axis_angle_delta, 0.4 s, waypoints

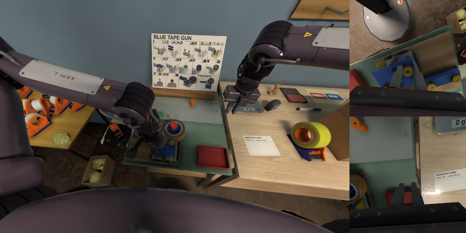R 484 -206 1042, 0 0 -100, 0 -100 0, 16. L 315 112 962, 0 0 -100, 45 89 0, 24. Base. Head 6 53. Camera 130 7 1438, 60 6 -80, 10 -100 0

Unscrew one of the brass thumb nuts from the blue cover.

right position: 0.0 0.0 0.0
left position: 0.0 0.0 0.0; rotation: 0.01 0.01 1.00 5.6; gripper: 3.9
base: 0.0 0.0 0.0
head: 0.1 0.0
